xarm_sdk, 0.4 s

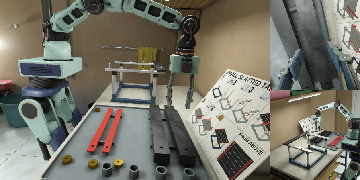R 633 -271 140, 0 0 -100, 100 -1 0, 58. Base. Camera 474 -890 362, -2 96 -28, 100 4 5
arm.set_servo_cartesian([633.3, -271.5, 139.9, 180.0, 0.0, 89.4])
arm.set_gripper_position(359)
base.move(0.0, 0.0, 0.0)

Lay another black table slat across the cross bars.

arm.set_servo_cartesian([633.1, -271.7, 92.0, 179.9, 0.0, 89.4])
base.move(0.0, -0.2, 0.0)
